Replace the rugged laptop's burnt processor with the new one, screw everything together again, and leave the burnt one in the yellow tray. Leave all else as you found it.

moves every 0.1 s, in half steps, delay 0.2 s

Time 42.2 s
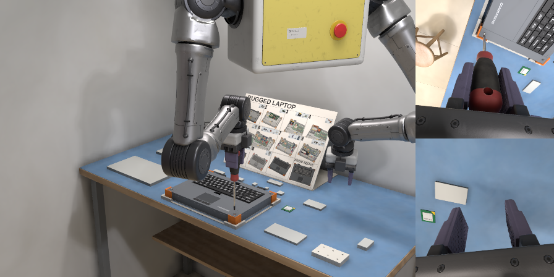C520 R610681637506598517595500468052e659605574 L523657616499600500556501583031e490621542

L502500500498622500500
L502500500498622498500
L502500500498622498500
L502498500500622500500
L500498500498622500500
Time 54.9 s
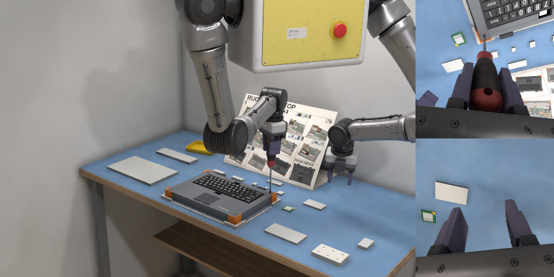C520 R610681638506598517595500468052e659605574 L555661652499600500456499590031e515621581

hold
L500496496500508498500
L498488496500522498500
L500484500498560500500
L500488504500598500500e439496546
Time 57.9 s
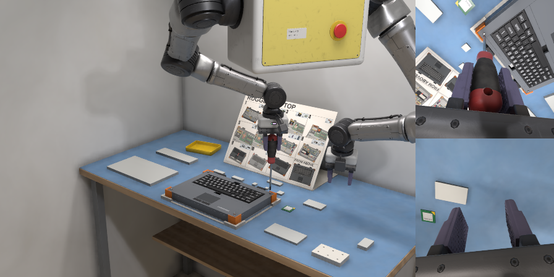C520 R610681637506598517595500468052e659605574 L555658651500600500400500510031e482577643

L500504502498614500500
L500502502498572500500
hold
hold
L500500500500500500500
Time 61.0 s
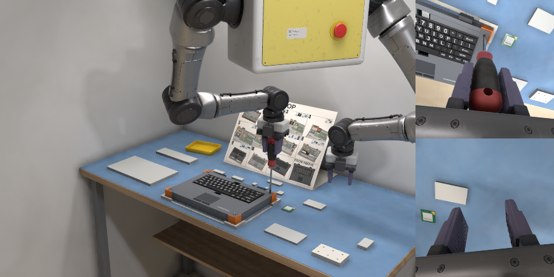C520 R610681637506598517595500468052e659605574 L556661652500600500591500458031e484608613

L496504498498378498500
L498504498498376498500
L498504498500376500500e550524444
L500504498500376500500
L498504498500378498500
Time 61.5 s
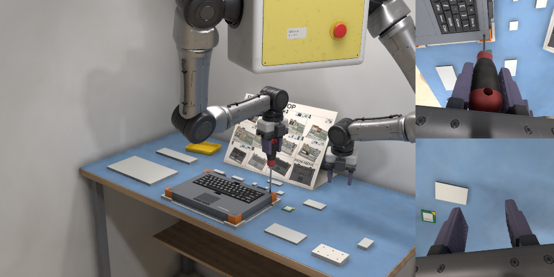C520 R610681638506598517595500468052e659605574 L555661652500600500577500564031e494617598

L498504496500378498500e560514446
L500504496500376498500
L500504498500384498500e565504456
L500504498498426500500
L500504498498472498500
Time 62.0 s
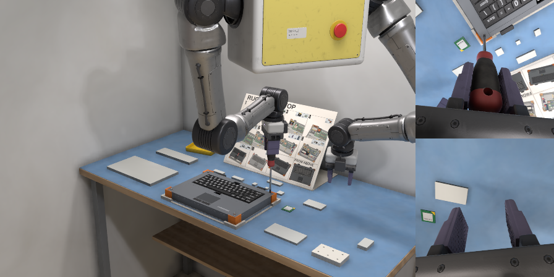C520 R610681637506598517595500468052e659605574 L555661652500600501476499597031e510621584

hold
hold
L500494498500508500500
L498486498500522500500
L498484500498560498500
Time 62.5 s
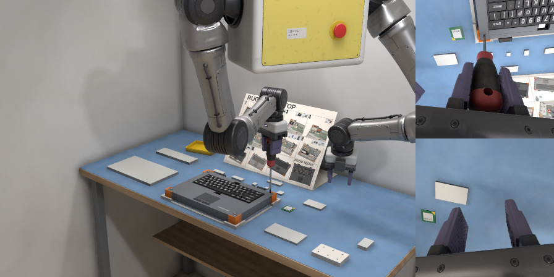C520 R610681637506598517595500468052e659605574 L555661652500600500446500584031e515621581

L500490504498598500500e441496545
L500494504500618500500e428492555
L498496502500622500500
L500496502498622498500
L502494502498622498500e445476559
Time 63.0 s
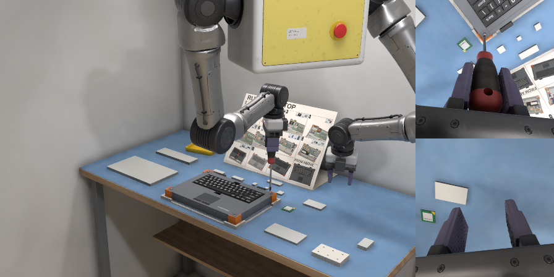C520 R610681637506598517595500468052e659605574 L555658652499600500508500600031e504620589

L502496502500622500500
L500498502500622500500
L502500500498622500500e457466560
L502498500498620500500
L500498500498622500500
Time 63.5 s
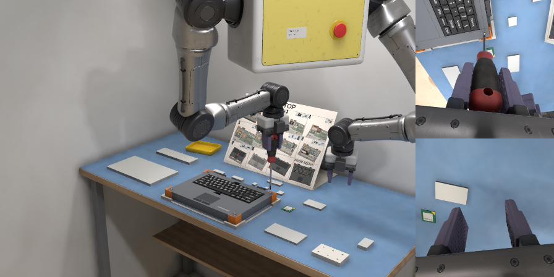C520 R610681637506598517595500468052e659605574 L555658652500600500593500535031e490614603

L502500500498622498500
L502500500498620498500
L500498498500622500500e478454555
L500498498500622500500
L498498500498622500500
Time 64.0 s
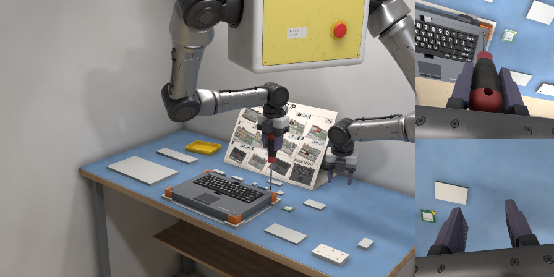C520 R610681637506598517595500468052e659605574 L556658652500600500573500431031e482604618

L500498500498622500500
L500498500500620500500
L500500498500622500500
L498500498498622500500
L498498500498622500500e505448542
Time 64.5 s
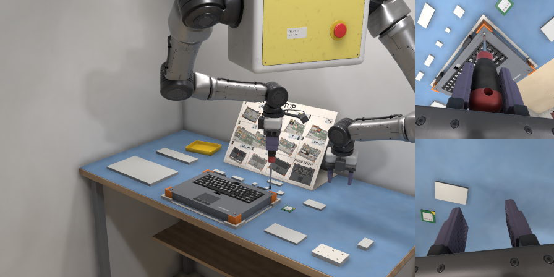C520 R610681637506598517595500468052e659605574 L556657652500600500469500405031e479592631

L498498502498622498500
L498498502500622500500
L498500500500622500500
L500502500500622500500
L498504502498622500500
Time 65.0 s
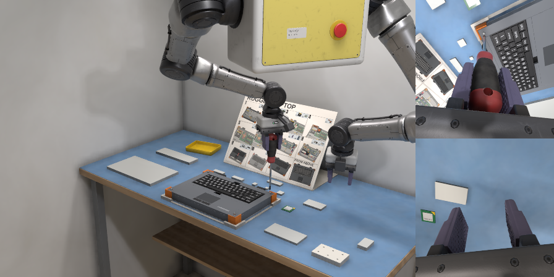C520 R610681637506598517595500468052e659605574 L555657651500600500401500487031e481579641

L500506502498622500500
L500506502500612500500
L500504502500570500500
L500500502500526500500
hold
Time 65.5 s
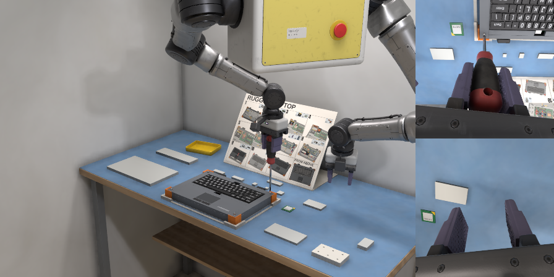C520 R610681637506598517595500468052e659605574 L555659652500600500444500583031e486569648

hold
L500508500
L500514500
L500512500500490500500
L500506500500474500500
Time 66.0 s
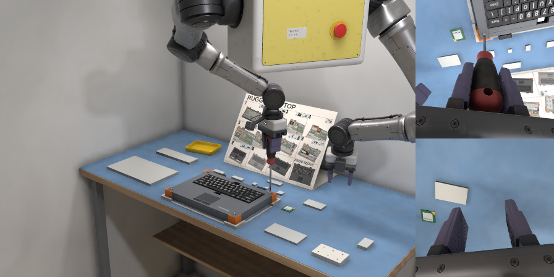C520 R610681637506598517595500468052e659605574 L555660652500600500453500589031e487568648

L500504500500438500500e493518491
L500504498502400500500
L502504498502380500500
L500504500502378500500
L500504502500378498500
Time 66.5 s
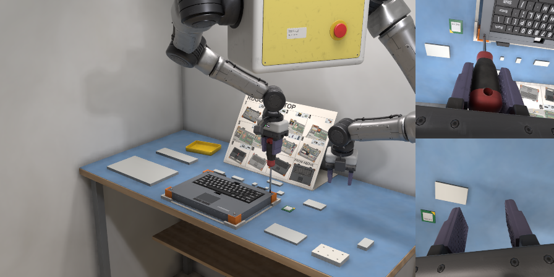C520 R610681637506598517595500468052e659605574 L555661652500600500420500561031e485573646

L500504500500378498500
L500504500502378500500
L500504500502376500500
L498504502500376500500
L498504502500376500500
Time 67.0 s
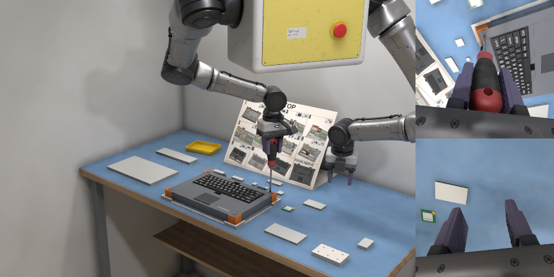C520 R610681637506598517595500468052e659605574 L555661651500600500411500455031e481585637

L498504500500378500500e499542460
L498504500502378500500
L498504500500376500500
L498504500500376500500
L498504500500376500500
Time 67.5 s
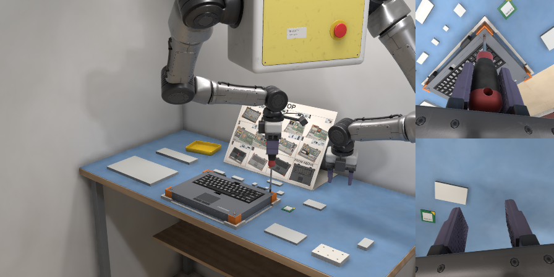C520 R610681637506598517595500468052e659605574 L556661652500600500501500400031e480597626

L498504500500376500500
L498504500500378500500e522538451
L498504500498376500500
L498504500498376500500
L498504498500378500500
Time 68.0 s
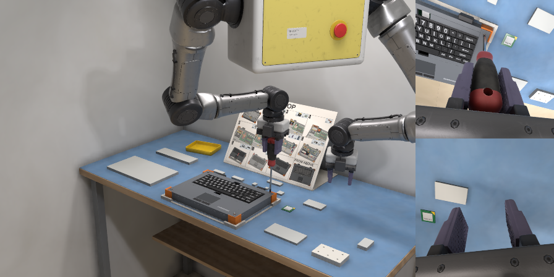C520 R610681637506598517595500468052e659605574 L556661652500600501591500458031e484608613

L498504496500378500500e537532443
L498504498500378498500
L498504498500376498500
L498504498500376500500e554520445
L500504498500376500500
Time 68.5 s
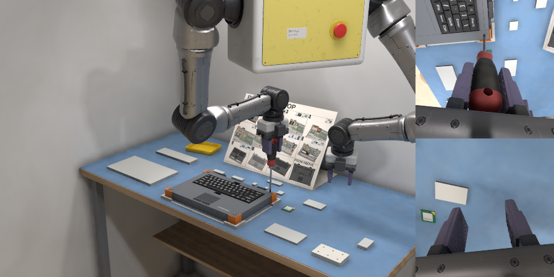C520 R610681637506598517595500468052e659605574 L555661652500600500577500564031e494617598

L500504498500378498500
L500504496500378498500e566508448
L500504498500384498500
L500504498500426498500
L500504498500472500500
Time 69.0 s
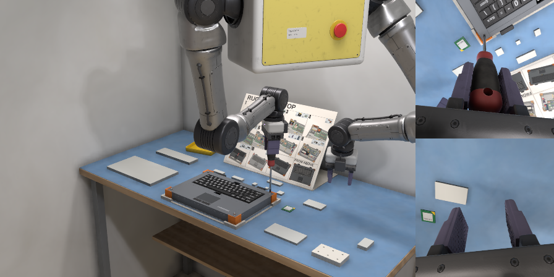C520 R610681637506598517595500468052e659605574 L555661652499600500476499597031e510621584

hold
hold
L498494498500506498500
L498486498498522498500
L498484502498562500500e459500529
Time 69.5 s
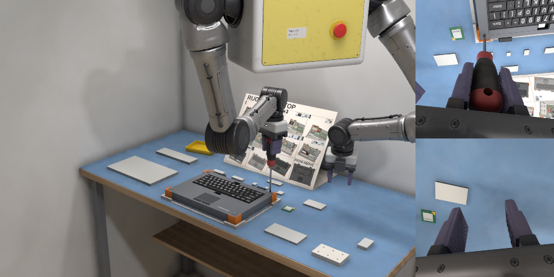C520 R610681637506598517595500468052e659605574 L555661652499600500446499584031e516621580

L500490504500600500500e437498546
L498494504500618500500e430494553
L500494502498620498500
L502494502498620498500
L502494502500622500500e441478560
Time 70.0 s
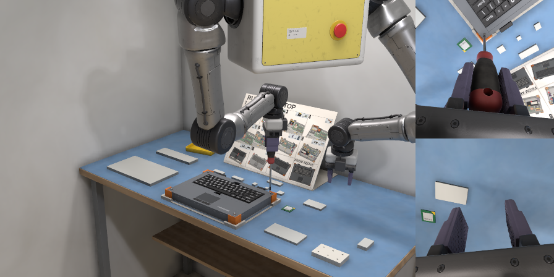C520 R610681637506598517595500468052e659605574 L555658652500600500508500600031e505620588

L502498500500624500500
L500498500498622500500
L502498500498622498500
L502500500498622498500e461462559
L502500500500622500500
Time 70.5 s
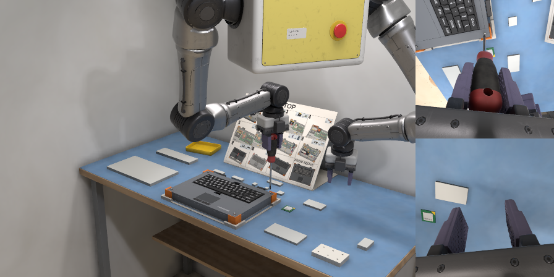C520 R610681637506598517595500468052e659605574 L555657652499600500593500536031e490615603

L500498500500620500500
L502498500498622500500
L502498500498622500500
L500500500500622500500e482452555
L500500498500620498500
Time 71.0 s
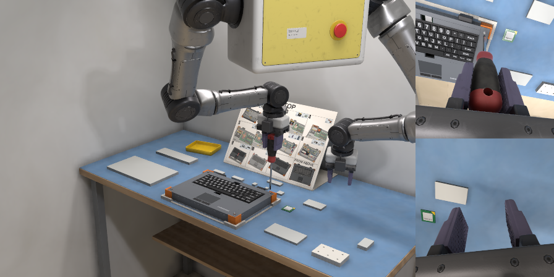C520 R610681637506598517595500468052e659605574 L556657652500600500573500431031e482604618

L498498498498620500500
L500498498498622500500
L500498500500622500500
L498500500500622500500
L498500500498622500500
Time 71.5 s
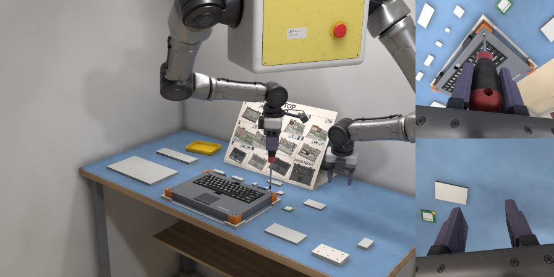C520 R610681637506598517595500468052e659605574 L556657651500600500469500405031e479592631

L498498500498622500500
L498498502500622500500
L498500502500622500500
L498502502498620500500e518450534
L498504502498620500500
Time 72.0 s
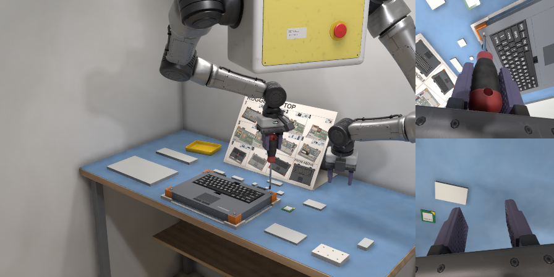C520 R610681637506598517595500468052e659605574 L555657651500600500401500487031e480580641

L500504502500622500500
L500506500500614500500
L500504502500572500500
hold
hold
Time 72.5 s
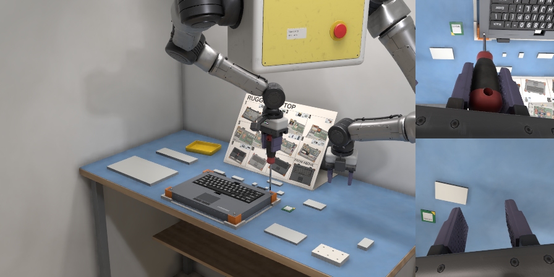C520 R610681637506598517595500468052e659605574 L555659652500600500443500583031e486569648

L500498500500500500500
hold
L500500500
L500508500
L500516500500498500500
L500514500500490500500
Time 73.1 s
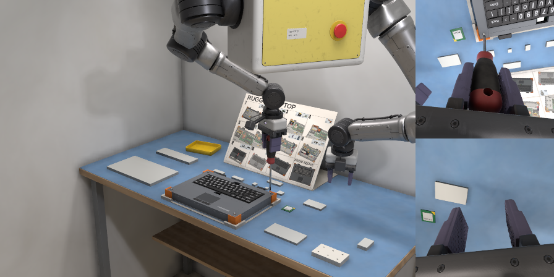C520 R610681637506598517595500468052e659605574 L555659652500600500454500589031e487567648

L500506500500476500500
L500504500500438500500
L500504498502402500500
L500504498502386500500
L500504500500382500500
